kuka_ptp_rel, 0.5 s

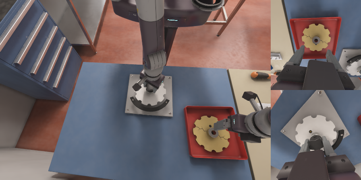R joints -35 40 37 81 0 22 -125, 390 39 946, 0 0 -100, 36 93 0, 45. L joints 21 51 19 68 0 41 -21, 520 366 994, 0 0 -100, 0 -100 0, 76. Torso joints 857. Base. Camera 649 60 1498, -37 -15 -92, -25 97 -6

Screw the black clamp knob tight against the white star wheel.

R: PTP_REL {A1 -0.11, A2 0.24, A3 -0.23, A4 0.03, A5 -0.29, A6 0.18, A7 56.85}
R: GRIP(35.2)
L: PTP_REL {A1 -0.03, A2 -0.10, A3 0.05, A4 0.11, A5 -0.02, A6 -0.07, A7 0.05}
